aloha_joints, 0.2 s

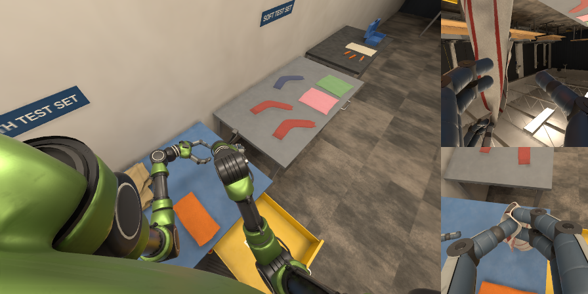R joints -52 10 126 -15 -80 133, 480 99 1272, 70 -18 -69, -24 -97 1, 0, tips 0 -5 142, 12 7 145, -12 4 143. L joints 35 -5 98 81 -65 169, 509 241 1116, 34 -90 -29, 94 31 15, 50, tips 0 34 146, 12 -33 147, -12 -33 147. Torso joints 828. Base. Head 20 55. Camera 101 27 1823, 54 20 -82, 34 -94 0
[0.605, -0.090, 1.706, 1.407, -1.131, 2.946, 0.39, 0.000, 0.034, 0.146, 0.012, -0.033, 0.147, -0.012, -0.033, 0.147, -0.913, 0.172, 2.201, -0.257, -1.395, 2.321, 0.00, 0.000, -0.005, 0.142, 0.012, 0.007, 0.145, -0.012, 0.004, 0.143, 0.828, 0.000, 0.000, 0.000, 0.349, 0.959]

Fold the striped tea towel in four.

[0.605, -0.090, 1.706, 1.407, -1.131, 2.945, 0.40, 0.000, 0.034, 0.146, 0.012, -0.033, 0.147, -0.012, -0.033, 0.147, -0.913, 0.172, 2.202, -0.257, -1.395, 2.320, 0.00, 0.000, 0.016, 0.128, 0.012, -0.012, 0.135, -0.012, -0.012, 0.135, 0.828, 0.000, 0.000, 0.000, 0.349, 0.959]
